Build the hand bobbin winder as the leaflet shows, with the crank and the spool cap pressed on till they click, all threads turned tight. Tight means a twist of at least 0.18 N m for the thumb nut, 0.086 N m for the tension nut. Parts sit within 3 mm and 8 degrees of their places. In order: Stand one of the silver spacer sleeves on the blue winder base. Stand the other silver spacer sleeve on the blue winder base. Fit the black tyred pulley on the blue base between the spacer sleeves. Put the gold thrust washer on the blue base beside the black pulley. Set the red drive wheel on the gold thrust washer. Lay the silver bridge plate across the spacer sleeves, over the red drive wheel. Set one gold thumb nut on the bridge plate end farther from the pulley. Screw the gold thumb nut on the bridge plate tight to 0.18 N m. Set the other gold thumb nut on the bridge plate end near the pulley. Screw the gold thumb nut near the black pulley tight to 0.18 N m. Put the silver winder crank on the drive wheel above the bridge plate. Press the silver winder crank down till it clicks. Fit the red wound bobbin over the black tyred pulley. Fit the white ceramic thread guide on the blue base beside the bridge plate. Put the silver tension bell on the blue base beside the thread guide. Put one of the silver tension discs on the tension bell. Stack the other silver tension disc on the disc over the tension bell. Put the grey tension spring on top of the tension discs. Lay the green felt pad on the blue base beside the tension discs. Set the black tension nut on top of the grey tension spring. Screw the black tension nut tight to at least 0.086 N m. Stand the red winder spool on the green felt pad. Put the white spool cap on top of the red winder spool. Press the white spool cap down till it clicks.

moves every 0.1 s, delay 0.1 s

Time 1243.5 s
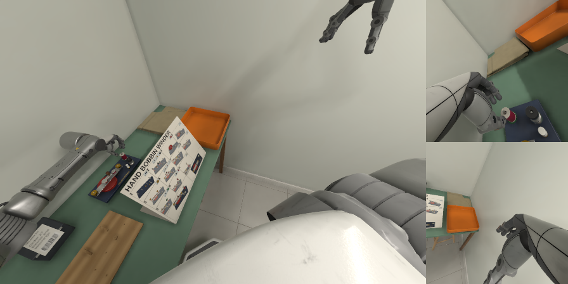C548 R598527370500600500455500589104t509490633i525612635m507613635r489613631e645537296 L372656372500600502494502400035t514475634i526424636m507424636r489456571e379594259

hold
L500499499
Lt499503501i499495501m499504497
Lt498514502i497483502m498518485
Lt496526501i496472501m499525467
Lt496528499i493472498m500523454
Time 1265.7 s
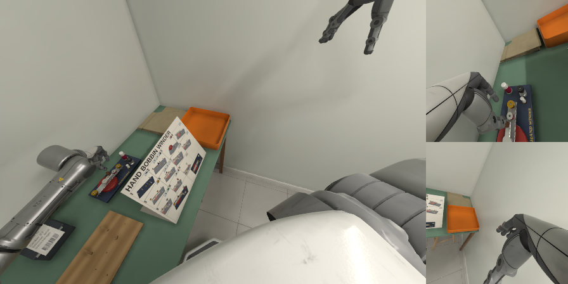C548 R598527370500600500455500589104t509490633i525612635m507613635r489613631e645537296 L373646341499600501528501404021t514475634i516423635m506453580r489456571e373604231

L502501455
L501495469
L500491482
L500493492
hold
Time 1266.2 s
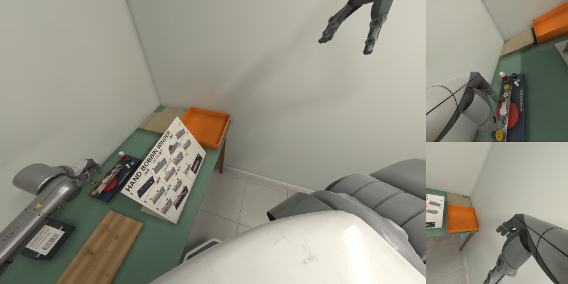C548 R598527371500600500455500589104t509490633i525612635m507613635r489613631e645537297 L374644324500600500528500404021t514475634i516423635m506453580r489456571e370604213

hold
hold
hold
hold
hold
hold
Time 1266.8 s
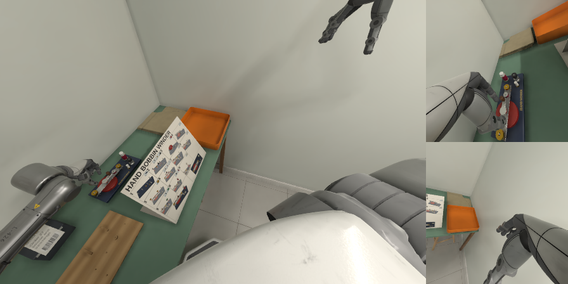C548 R598527371500600500455500589104t509490633i525612635m507613635r489613631e645537296 L374644324500600500528500404021t514475634i516423635m506453580r489456571e370603212

hold
hold
hold
hold
hold
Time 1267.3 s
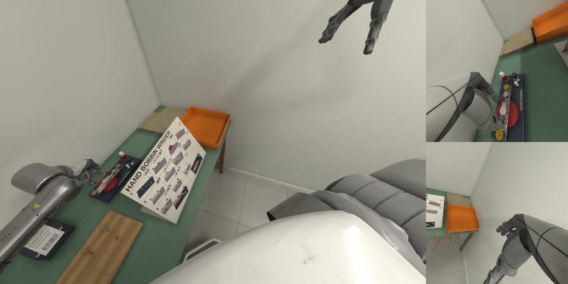C548 R598527371500600500455500589104t509490633i525612635m507613635r489613631e645537296 L374644324500600500528500404021t514475634i516423635m506453580r489456571e370603212

hold
hold
hold
hold
hold
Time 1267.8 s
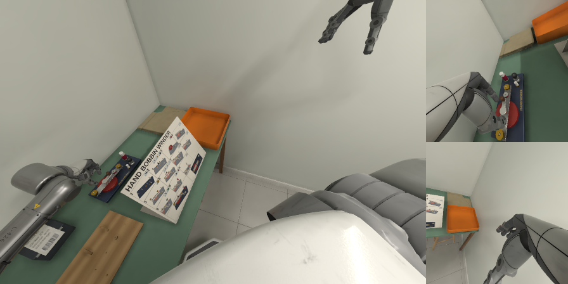C548 R598527371500600500455500589104t509490633i525612635m507613635r489613631e645537296 L374644324500600500528500404021t514475634i516423635m506453580r489456571e370603212

done
